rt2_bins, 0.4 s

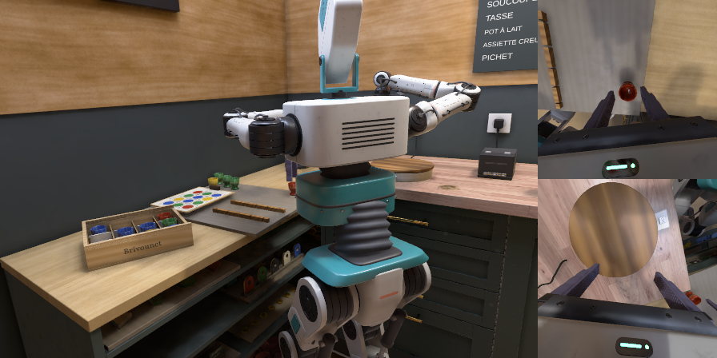R 338 -384 213, 0 0 -100, 0 100 0, 128. L 489 -47 92, 0 0 -100, 72 -69 0, 60. Base. Camera -813 595 457, 90 -37 -25, -39 -92 -5

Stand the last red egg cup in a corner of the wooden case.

0 128 128 128 128 128 128 0 128 128 112 128 128 128 135 128 128 128
